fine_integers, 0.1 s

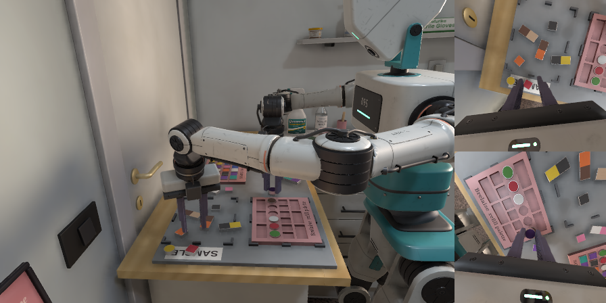R 398 -2 81, 0 -1 -100, 86 -50 0, 28. L 608 208 85, 8 -22 -97, -93 -36 1, 38. Base. Camera 446 829 509, 10 -93 -34, -99 -9 -5
39816,-216,8060,27210,15637,-95,2750,60836,20825,8480,24651,-16887,2873,3765,0,0,0

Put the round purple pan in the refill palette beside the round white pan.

39945,3639,7398,27225,15658,9,2260,65049,21717,8075,25085,-15882,3579,3765,4,-2,-1
